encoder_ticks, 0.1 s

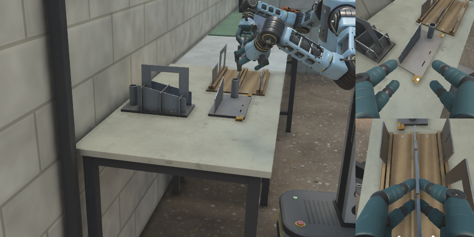R joints 22 64 -8 105 102 -93 31, 442 -289 172, 6 58 -81, 99 -11 0, 0, tips 19 -3 129, 19 10 130, -19 9 129, -19 -5 128. L joints 0 60 30 98 108 -98 32, 431 391 229, 31 -70 -65, -91 -40 0, 50, tips 18 33 131, 19 -33 131, -19 -33 131, -19 33 131. Torso joints 699. Base. Camera 452 1985 597, 13 -93 -35, -99 -14 1
2301,2775,1952,3237,3205,987,2399,0,19,-3,129,19,10,130,-19,9,129,-19,-5,128,2050,2730,2384,3158,3274,931,2410,50,18,33,131,19,-33,131,-19,-33,131,-19,33,131,699,0,0,2048

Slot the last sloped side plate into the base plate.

2392,2717,1883,3307,3172,986,2526,0,19,19,114,19,-25,105,-19,-21,108,-19,23,108,2050,2729,2386,3158,3274,931,2409,51,18,34,131,19,-34,131,-19,-33,131,-19,33,131,699,0,0,2048
